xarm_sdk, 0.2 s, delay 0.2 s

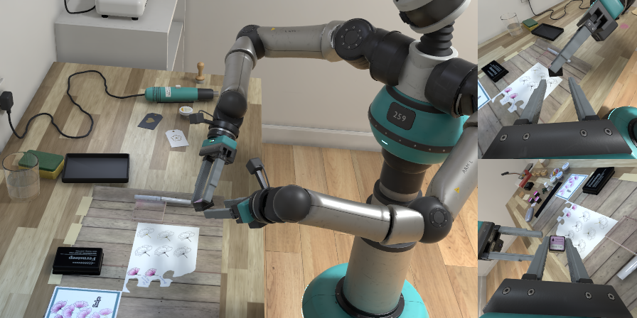R 476 -202 108, 72 41 -57, 0 -81 -58, 32. L 476 -146 112, -1 -82 -57, -100 1 0, 45. Camera 1252 624 983, -60 -57 -56, -72 69 8
right.set_servo_cartesian([475.5, -202.1, 107.8, -134.2, -35.8, -30.8])
right.set_gripper_position(340)
left.set_servo_cartesian([475.7, -145.8, 111.9, -179.9, -55.0, -90.6])
left.set_gripper_position(478)

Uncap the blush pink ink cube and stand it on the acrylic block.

right.set_servo_cartesian([475.6, -202.1, 107.8, -134.3, -35.8, -30.8])
right.set_gripper_position(5)
left.set_servo_cartesian([478.0, -169.5, 96.1, -179.3, -54.8, -91.0])
